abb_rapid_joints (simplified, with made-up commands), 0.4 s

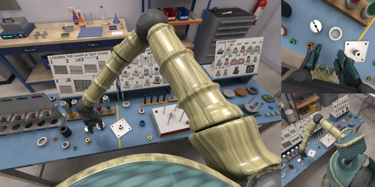R joints 105 0 45 105 -83 -44 91, 584 137 122, 0 -1 -100, 7 -100 1, 49. Torso joints 839. Head -16 48. Camera 126 -22 886, 64 -19 -74, -28 -96 0
MoveAbsJ [105.2,0.2,45.2,104.7,-83.2,-44.1,91.1], v10, fine, tool0;
g_MoveTo 49.5;
Set_torso [838.9];
Set_head [-16.3,48.0];

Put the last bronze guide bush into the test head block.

MoveAbsJ [101.5,-7.2,46.5,99.1,-83.2,-44.1,92.0], v300, fine, tool0;
